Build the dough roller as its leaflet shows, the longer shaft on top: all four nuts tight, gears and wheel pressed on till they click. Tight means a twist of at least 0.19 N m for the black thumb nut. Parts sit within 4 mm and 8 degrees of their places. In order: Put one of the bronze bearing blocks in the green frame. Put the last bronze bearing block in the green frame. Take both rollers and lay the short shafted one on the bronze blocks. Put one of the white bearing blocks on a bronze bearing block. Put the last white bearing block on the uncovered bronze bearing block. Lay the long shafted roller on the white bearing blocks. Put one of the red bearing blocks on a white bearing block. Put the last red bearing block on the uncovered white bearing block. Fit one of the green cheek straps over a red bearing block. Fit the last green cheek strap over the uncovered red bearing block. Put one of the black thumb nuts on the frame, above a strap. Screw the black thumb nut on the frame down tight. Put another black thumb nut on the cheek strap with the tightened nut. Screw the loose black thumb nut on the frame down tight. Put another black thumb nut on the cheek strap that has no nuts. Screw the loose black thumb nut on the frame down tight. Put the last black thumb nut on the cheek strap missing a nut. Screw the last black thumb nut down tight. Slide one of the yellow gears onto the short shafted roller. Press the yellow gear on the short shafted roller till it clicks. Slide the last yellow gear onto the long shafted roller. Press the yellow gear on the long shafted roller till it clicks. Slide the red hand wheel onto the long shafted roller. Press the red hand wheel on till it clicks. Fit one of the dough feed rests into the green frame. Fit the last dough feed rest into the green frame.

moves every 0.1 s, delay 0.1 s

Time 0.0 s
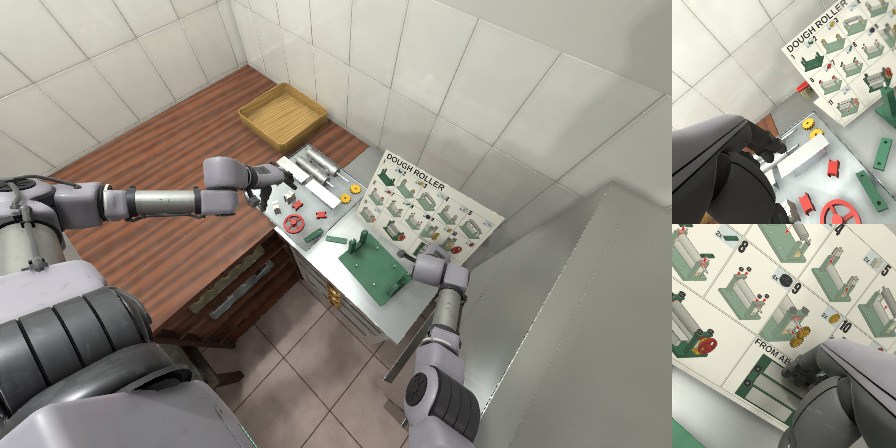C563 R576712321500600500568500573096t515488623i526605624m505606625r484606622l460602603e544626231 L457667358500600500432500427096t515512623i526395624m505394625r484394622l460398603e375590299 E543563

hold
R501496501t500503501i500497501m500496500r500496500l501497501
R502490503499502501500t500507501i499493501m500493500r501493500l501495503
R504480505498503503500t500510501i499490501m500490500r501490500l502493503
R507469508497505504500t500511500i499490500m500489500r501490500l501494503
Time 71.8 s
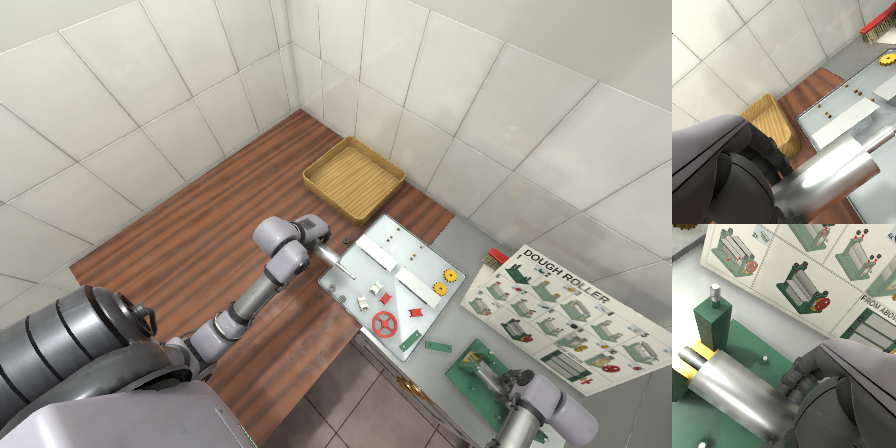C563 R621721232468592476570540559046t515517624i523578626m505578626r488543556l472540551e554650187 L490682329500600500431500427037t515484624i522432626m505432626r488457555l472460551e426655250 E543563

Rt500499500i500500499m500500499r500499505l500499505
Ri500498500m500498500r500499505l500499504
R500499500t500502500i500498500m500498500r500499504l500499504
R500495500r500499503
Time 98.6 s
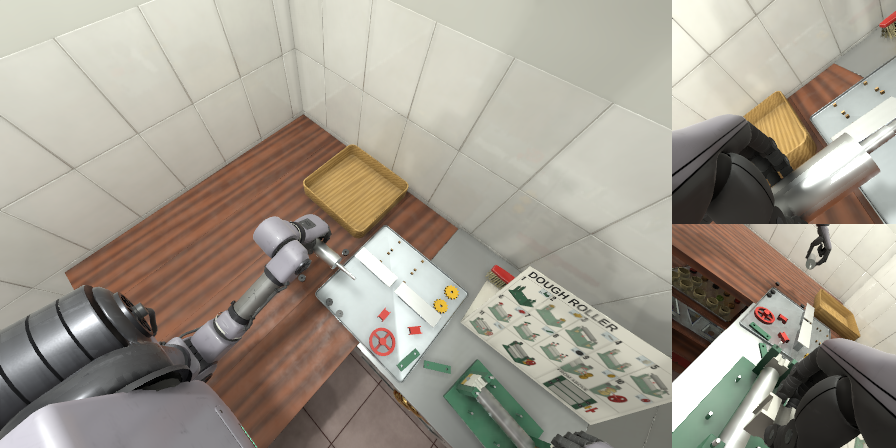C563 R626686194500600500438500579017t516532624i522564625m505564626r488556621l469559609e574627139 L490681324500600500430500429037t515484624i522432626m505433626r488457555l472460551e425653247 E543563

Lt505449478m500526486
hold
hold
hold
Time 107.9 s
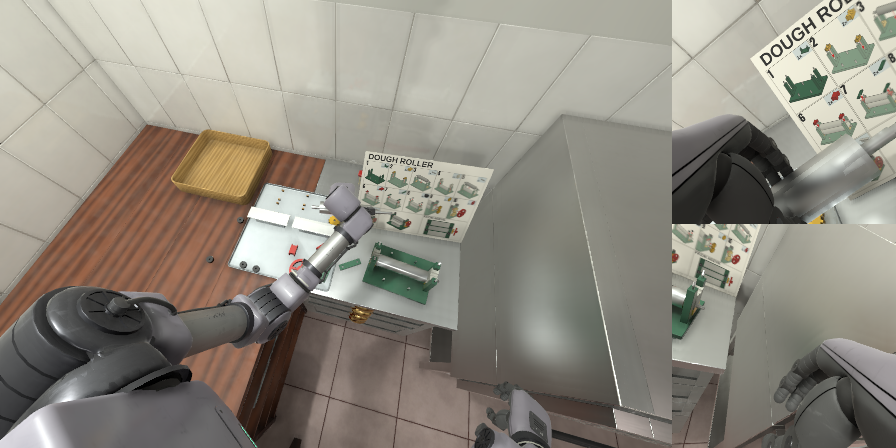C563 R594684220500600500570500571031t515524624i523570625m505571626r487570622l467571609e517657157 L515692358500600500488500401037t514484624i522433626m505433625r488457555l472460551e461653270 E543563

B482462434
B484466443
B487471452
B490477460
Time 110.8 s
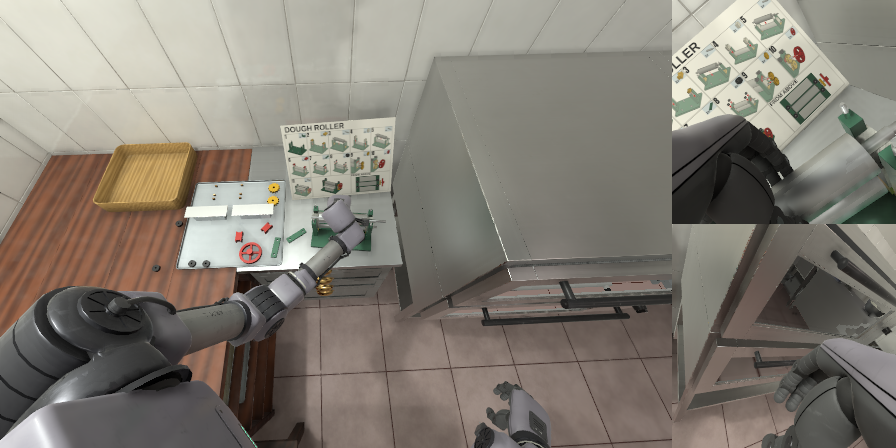C563 R590681226500600500569500573031t515524624i523570625m505571626r487570622l467571609e514653158 L505708363500600500491500400037t516484625i522433626m505433625r488457555l472460551e457650272 E543563

L500498500t506448478
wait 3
L500500500t502471494i499515496m500513495
Lt501500500i500501500m500501500
Lt500501500i500499500m500499500
L500500500
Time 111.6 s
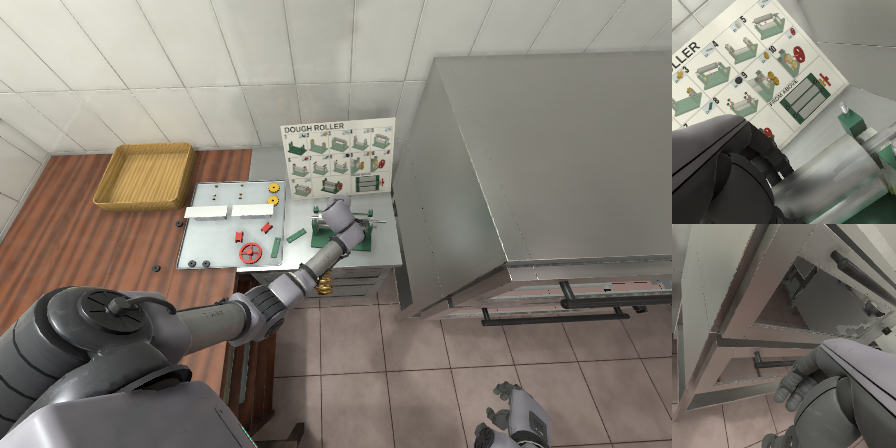C563 R590681226500600500569500573031t515524624i523570625m505571626r487570622l467571609e514653158 L505708363500600500491500400040t515487625i522432626m505432626r488457555l472460551e457650272 E543563

Lt500499500i500499500m500499500
Lt500500499i500499500
Lt500503499i500495499m500495499
Lt500502499i501492499m500493499r500502505l500501504
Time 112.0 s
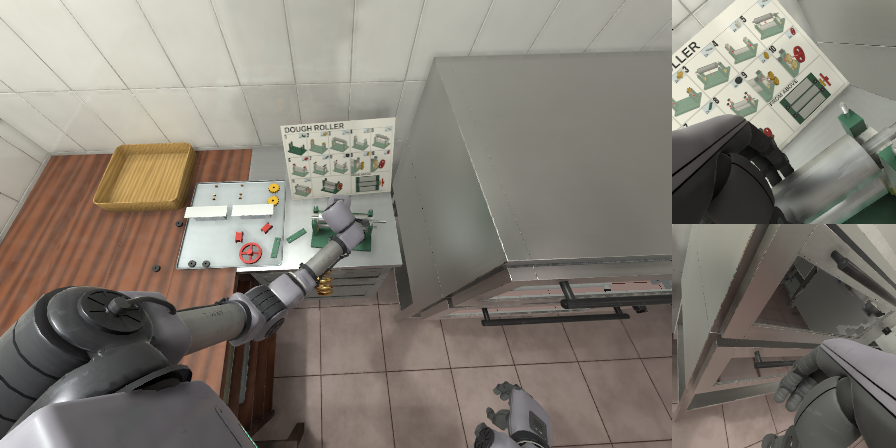C563 R590681226500600500569500573031t515524624i523570625m505571626r487570622l467571609e514653158 L505708363500600500492500400043t515488624i523430626m505430626r488457555l472460551e457650272 E543563

Lt500502500i501490499m500490499r500503506
Lt500499500m500493500r500502507l500501505
Lt500498500r500501505l500501504
Li500499500r500501504l500501504
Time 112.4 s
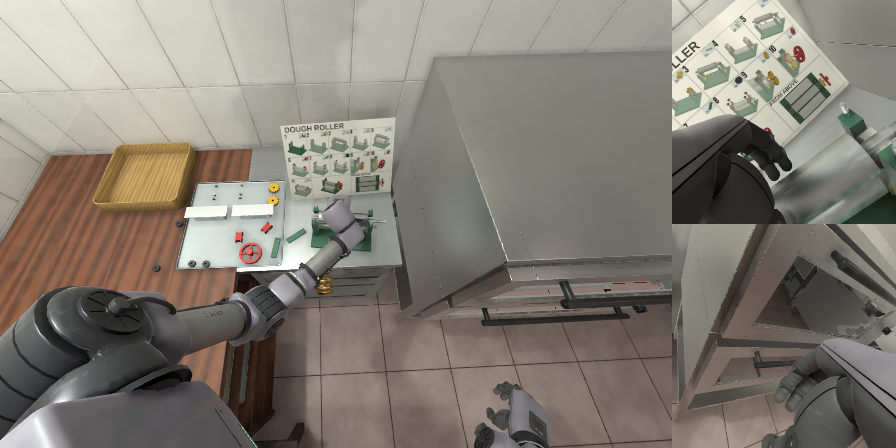C563 R590681226500600500569500573031t515524624i523570625m505571626r487570622l467571609e514653158 L505708363500600500492500400054t515489624i524420625m505420625r489459562l473461555e457650272 E543563

Lt500498500r500501503l500501503
Lr500500502
L500497500
L500492500
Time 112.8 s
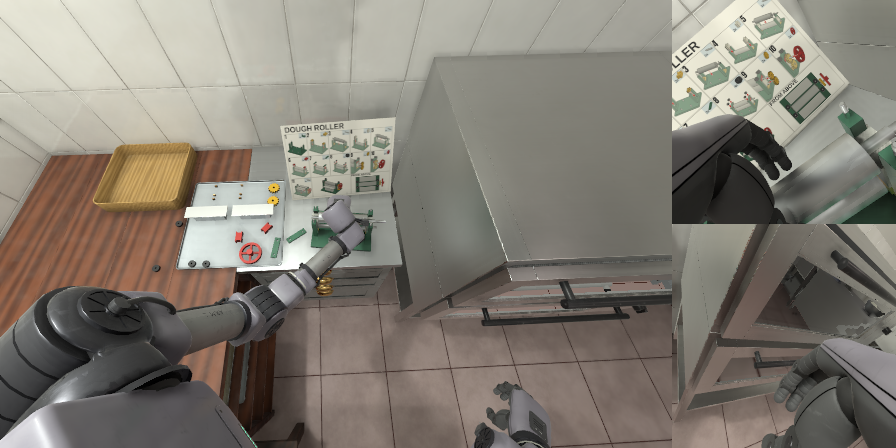C563 R590681226500600500569500573031t515524624i523570625m505571626r487570622l467571609e514653158 L505708363500600500492500400053t515487624i524419625m505420625r489460566l473462559e457650272 E543563

L500483500
L500472500
L500468500
L500472500
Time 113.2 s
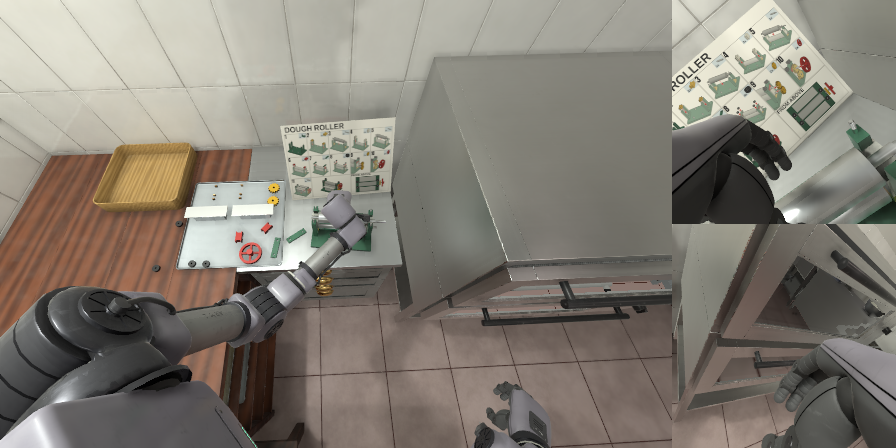C563 R590681226500600500569500573031t515524624i523570625m505571626r487570622l467571609e514653158 L505699363500600500492500400053t515487624i524419625m505420625r489460566l473462559e456650271 E543563

L500483500
hold
L500498500
L500500500
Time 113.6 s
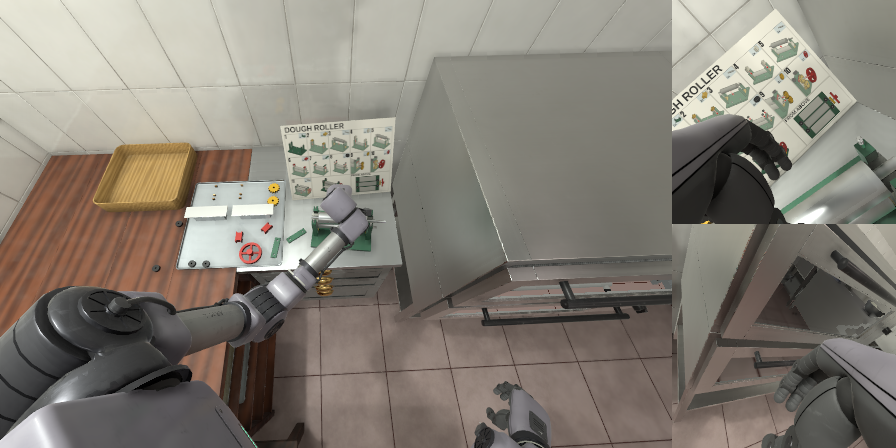C563 R590681226500600500569500573031t515524624i523570625m505571626r487570622l467571609e514653158 L505692363500600500492500400053t515487624i524419625m505420625r489460566l473462559e457650271 E543563

hold
hold
L495500499500505500500t500498500i500502500m500501500
L488499497500512500500t500494500i499505500m500505500
L478499495500520500500t500491500i499508500m500508500
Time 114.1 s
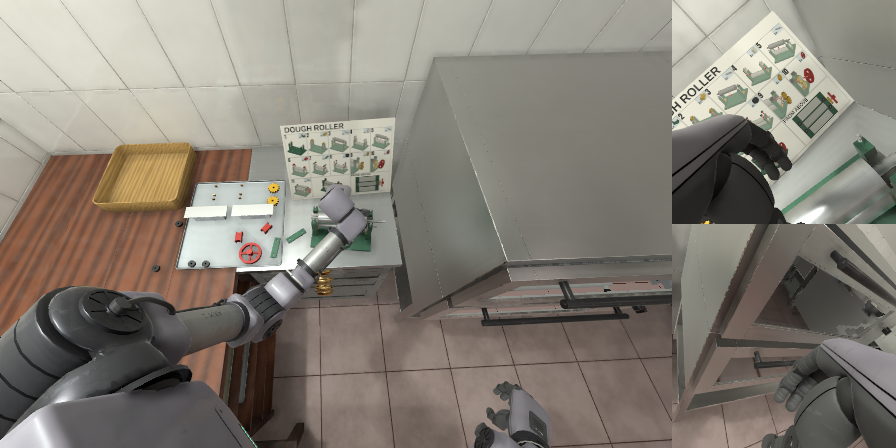C563 R590681226500600500569500573031t515524624i523570625m505571626r487570622l467571609e514653158 L504692362500600500486500401051t515486624i523420625m505420625r489460566l473462559e455650271 E543563

L472500494500527500500t500496500i500505500m500505500
L467499492500532500500t500497500i500505500m500505500
L467498492500534500500t500498500i500504500m500503500
L473499493499528500500m500503500
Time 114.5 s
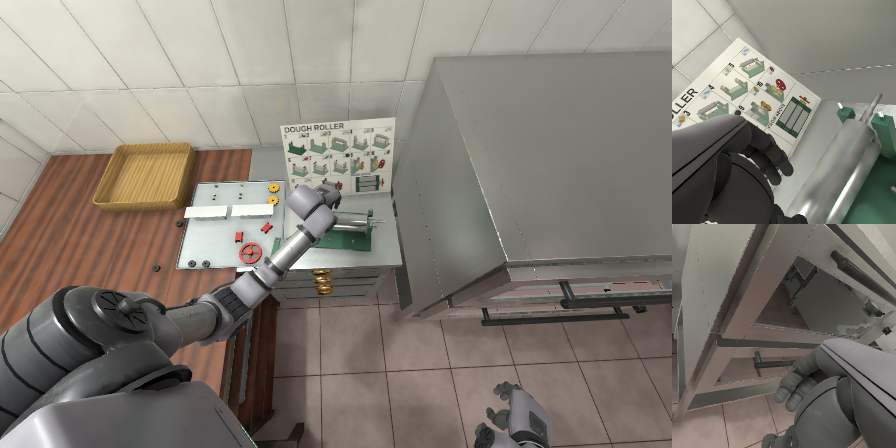C563 R590681226500600500569500573031t515524624i523570625m505571626r487570622l467571609e514653158 L491692359500600501448500415038t515480624i523428625m505428625r489460566l473462559e436652272 E543563

L479499495499522499500t500497500
L483499496500518499500t500493499i500503499m500504499r500500499
L482499496500517500500t500501500i500500501m500501500r500500501
L482499495499518500500t500500501i500500501r500500501
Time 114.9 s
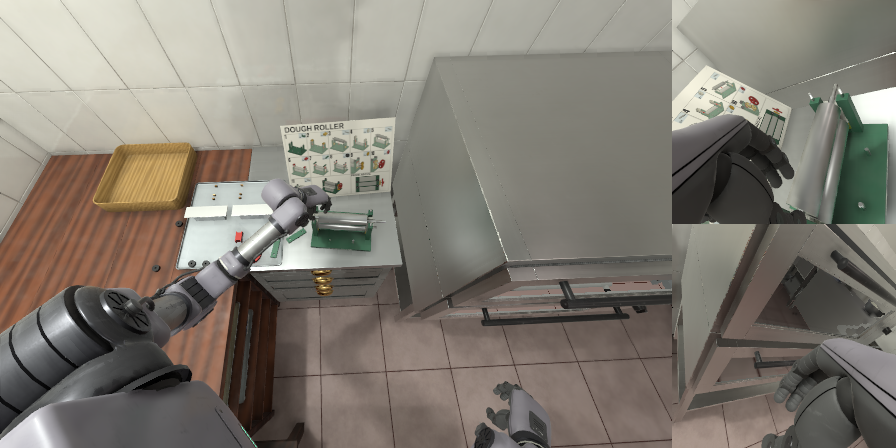C563 R590681226500600500569500573031t515524624i523570625m505571626r487570622l467571609e514653158 L483692357500600501423500436029t515475624i522431625m505431625r489460566l473462559e417648277 E543563

L482499496499518500500t501491498i500504499m500504499r500500499l500500499
L482499496500517499500t500500501i500500499m500499501r500500499l500500501
L482499496500518499500i500499500
L475500494499525500500t499505501m500497501r500500501l500500501
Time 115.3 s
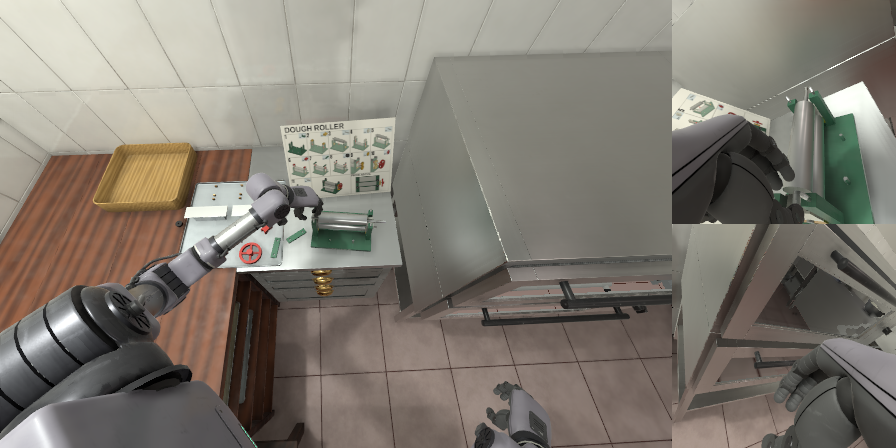C563 R590681226500600500569500573031t515524624i523570625m505571626r487570622l467571609e514653158 L475691355500600501409500459026t516473624i522432625m505432625r489460565l473462559e403641282 E543563

L469499493499531500500
L467499493500533500500
L468499493500532500500
L476499494499524500500
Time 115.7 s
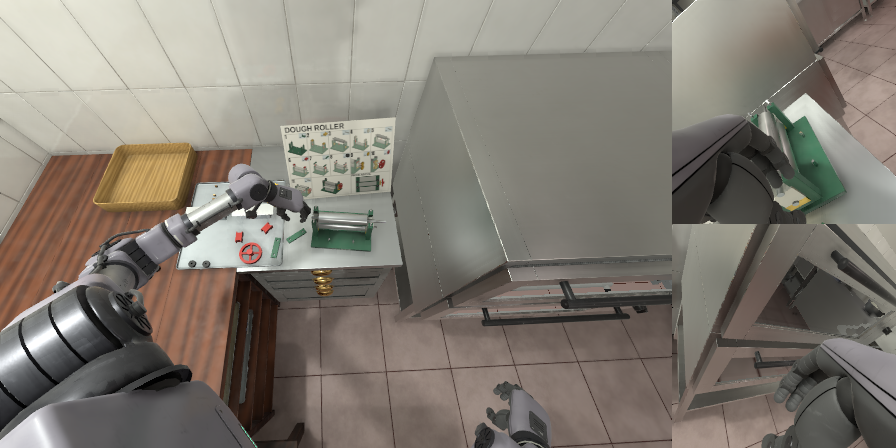C563 R590681226500600500569500573031t515524624i523570625m505571626r487570622l467571609e514653158 L462691352500600501400500504031t515476624i523430626m505430625r489460566l473462560e390629292 E543563

L485499496499515500500
L493500498499508500500
hold
hold
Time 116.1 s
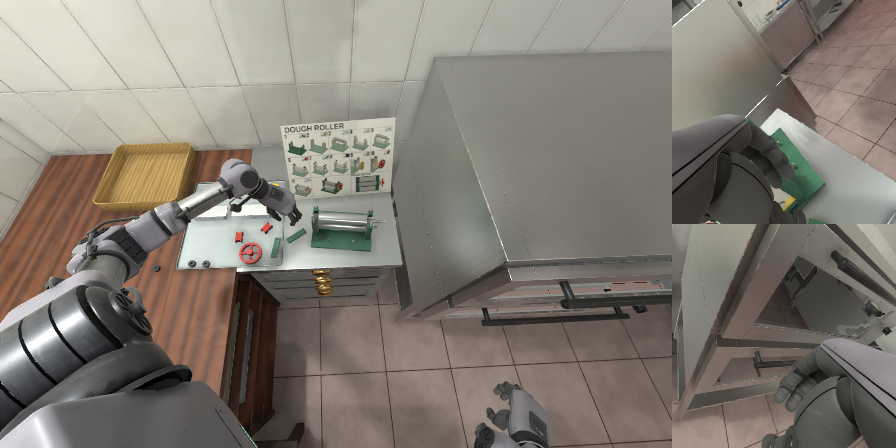C563 R590681226500600500569500573031t515524624i523570625m505571626r487570622l467571609e514653158 L456690351500600500403500524031t515476624i523430626m505430625r489460566l473462560e387623296 E543563

hold
hold
L499501500
hold
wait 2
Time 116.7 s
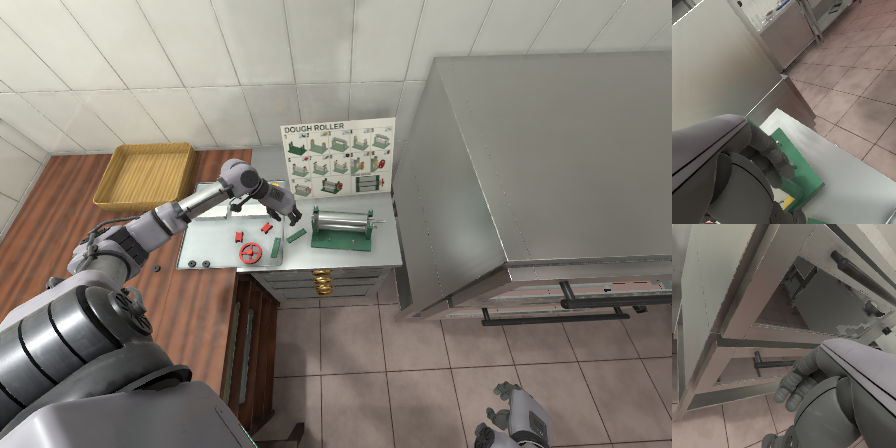C563 R590681226500600500569500573031t515524624i523570625m505571626r487570622l467571609e514653158 L456691351500600500403500523031t515476624i523430626m505430625r489460566l473462560e387623296 E543563

B500502505
B501509518
L499500500 B502517536
B503524551
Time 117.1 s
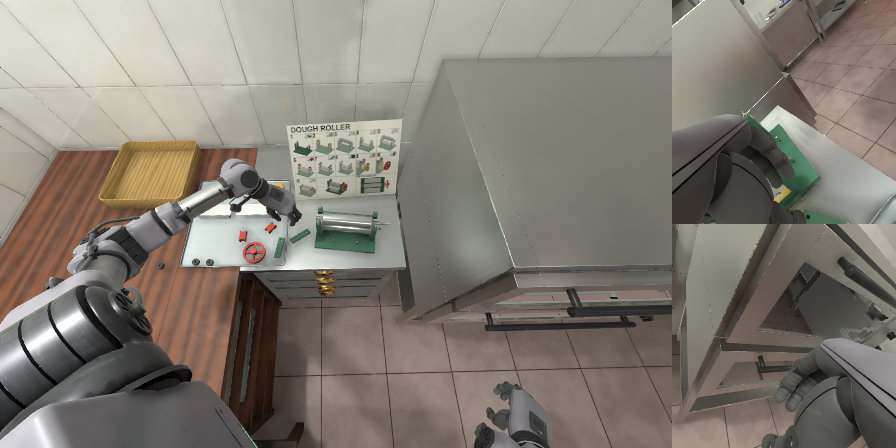C563 R591679229500600500567500574031t515524624i523570625m505571626r487570622l467571609e517651158 L455689351500600500402500521031t515476624i523430626m505430625r489460566l473462560e388621295 E543563

B503528560
B503529561
B502525553
B502519542
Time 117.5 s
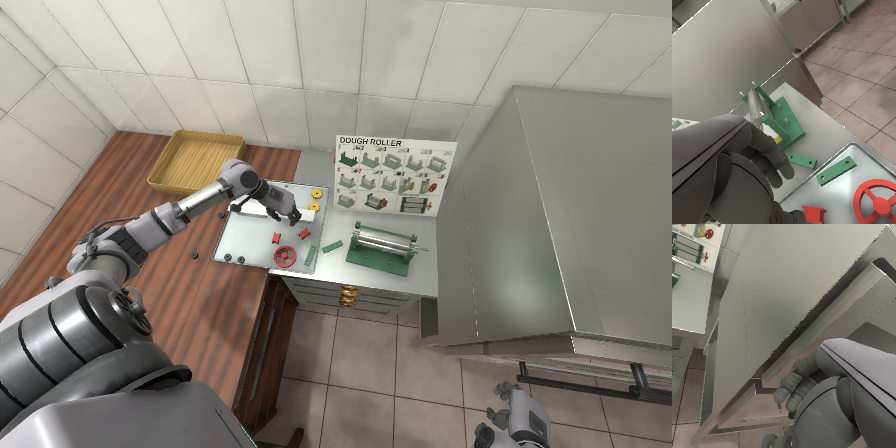C562 R593679232500600500567500574031t515524624i523570625m505571626r487570622l467571609e520652159 L457689353500600500402500521031t515476624i523430626m505430625r489460566l473462560e392621297 E543563

B501511523
hold
hold
hold
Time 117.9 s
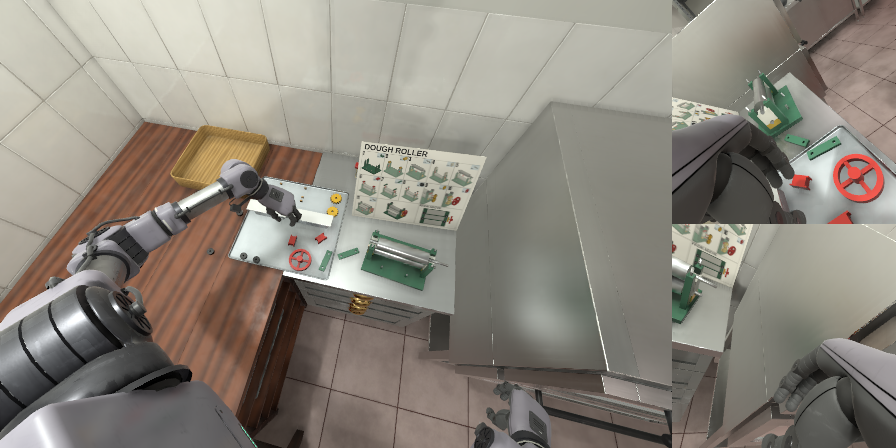C563 R590681225500600500570500572031t515524624i523570625m505571626r487570622l467571609e513653158 L458691351500600500403500525031t515476624i523430626m505430625r489460566l473462560e388623297 E543563

hold
hold
hold
L500510500
L499522500
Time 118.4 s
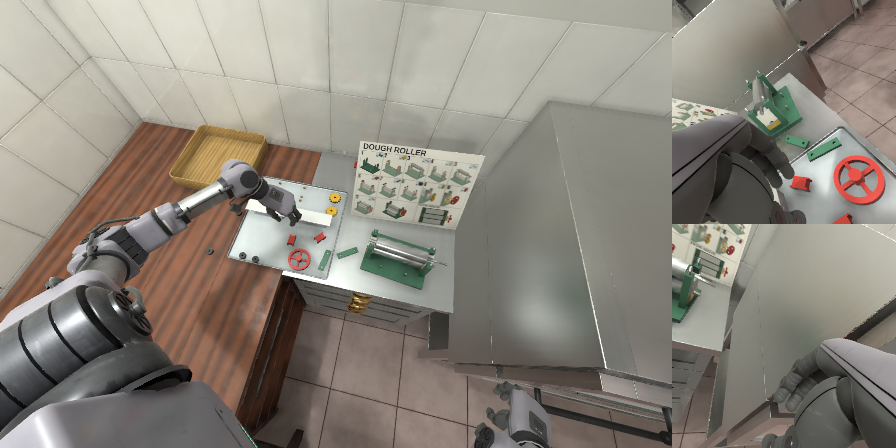C563 R591677225500600500568500573031t515524624i523570625m505571626r487570622l467571609e516649157 L457687349500600500403500523031t515476624i523430626m505430625r489460566l473462560e389619294 E543563

L500539499
L499551500
L499558499
L499555499501499500500
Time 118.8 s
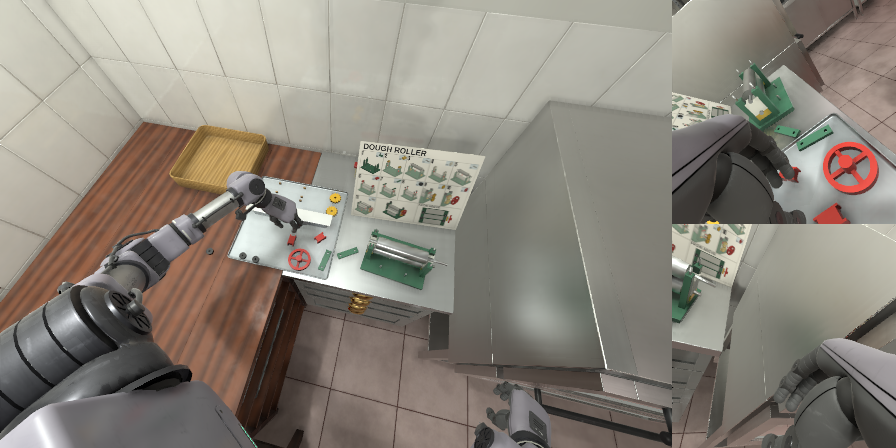C562 R591677225500600500568500573031t515524624i523570625m505571626r487570622l467571609e516649157 L457703349501600499403501523031t515476624i523430626m505430625r489460566l473462560e398629291 E543563

L500545499
L500533499
L499519501
L499509501
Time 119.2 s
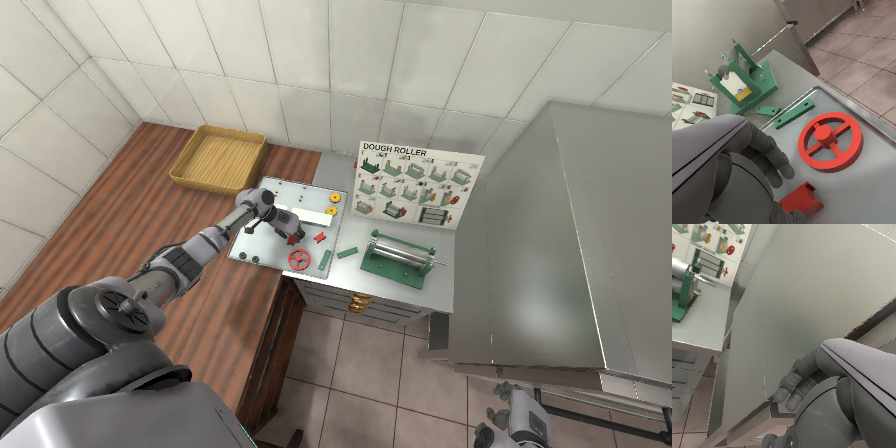C563 R591677225500600500568500573031t515524624i523570625m505571626r487570622l467571609e516649157 L457722349501600500402501522031t515476624i523430626m505430625r489460566l473462560e412636290 E543563

L500504500500500501500
hold
hold
hold
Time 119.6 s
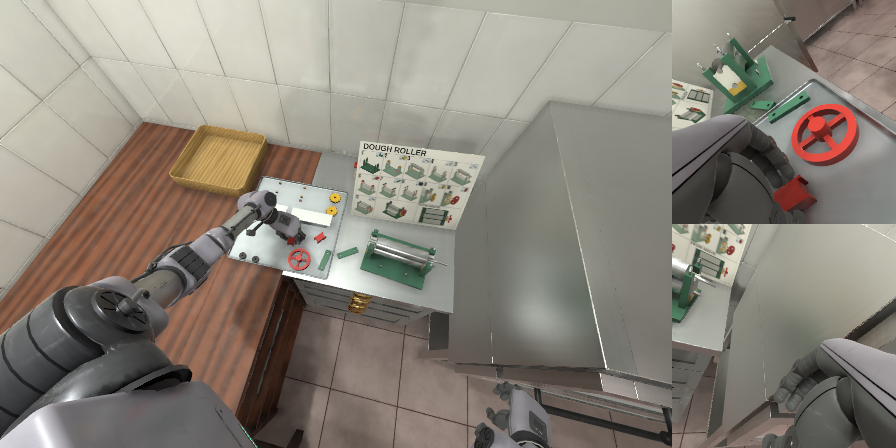C563 R591677225500600500568500573031t515524624i523570625m505571626r487570622l467571609e516649157 L457725349500600500402500522031t515476624i523430626m505430625r489460566l473462560e415637291 E543563

hold
hold
L500499500
hold
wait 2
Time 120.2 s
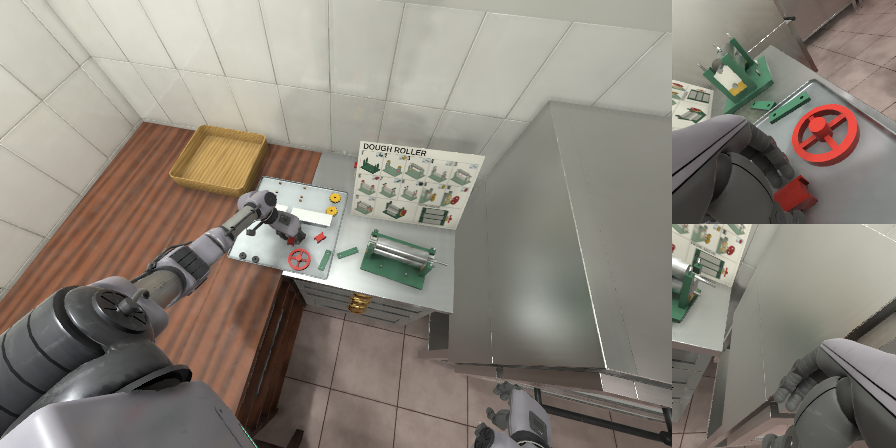C563 R591677225500600500568500573031t515524624i523570625m505571626r487570622l467571609e516649157 L457725349500600500402500522031t515476624i523430626m505430625r489460566l473462560e414637290 E543563

Lt500497500i500504500m500504500
Lt500495500i499506500m500505500
Lm500505500
Lt500496500i499506500m500506500
Lt500499500i499506500m500506500
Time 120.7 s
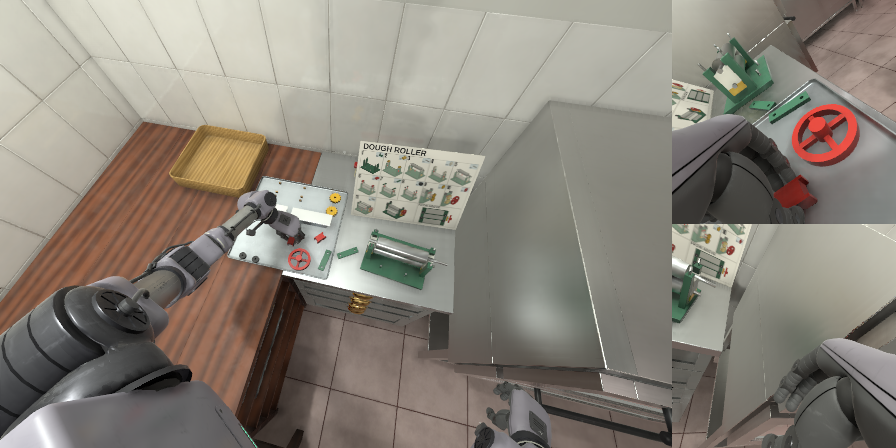C563 R591677225500600500568500573031t515524624i523570625m505571626r487570622l467571609e516649157 L457725349500600500402500522022t515472624i522435626m505435626r489460566l473462560e414637290 E543563

Li500502500m500501500
Lt501488497i500505498m500504498r500500498l500500499
Lt503476492i499509496m500508495r500500497l500500497
Lt503470489i499513495m500512494
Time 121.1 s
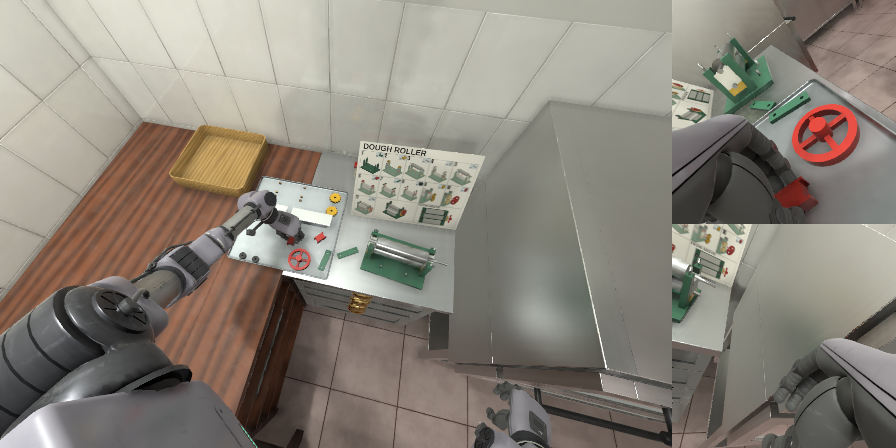C563 R591677225500600500568500573031t515524624i523570625m505571626r487570622l467571609e516649157 L457725349500600500402500522021t515473625i522438626m505437626r489460566l473462560e414637290 E543563

Lt503472490i499514495r500500497
Lt503473490i499515495m500513494r500500497l500500498
Ll500500498
Lr500500497l500500498
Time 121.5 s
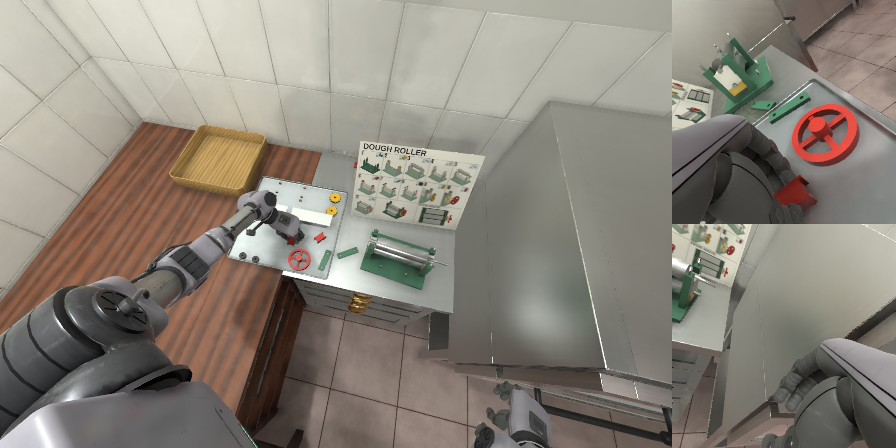C563 R591677225500600500568500573031t515524624i523570625m505571626r487570622l467571609e516649157 L457725349500600500402500522018t515470624i522438625m505438625r489460561l473462556e414637290 E543563

Ll500500498
L501498500
L502494500r500499497l500499498
L507486499
L515478498500501500500
